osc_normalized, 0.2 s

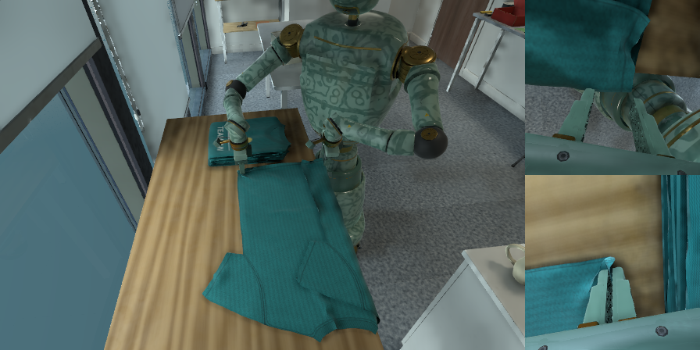R 501 -200 825, 0 0 -100, -72 -69 0, 3. L 274 52 851, -25 -22 -94, -72 -61 33, 41. Base. Camera 1146 435 1617, -57 -47 -68, -60 80 -4

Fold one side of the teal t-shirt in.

[0.000, 0.000, 0.000, 0.000, 0.000, 0.000, 0.91, 0.160, 0.145, 0.020, 0.022, -0.033, -0.087, 0.26, 0.000, 0.000, 0.000]
